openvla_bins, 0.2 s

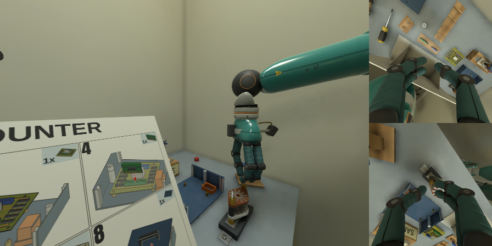R 159 136 331, 0 100 7, 8 7 -99, 16, tips 0 -17 146, 12 16 146, -12 16 147. L -294 -56 137, 0 99 10, 24 -10 97, 16, tips 0 17 146, 12 -16 147, -12 -16 146. Base. Camera 276, 0 -99 -11

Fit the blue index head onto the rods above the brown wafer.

128 112 127 128 128 128 33 128 128 128 128 128 128 128 128 128 128 128 128 128 128 128 31 128 128 128 128 128 128 128 128 128 128 128 128
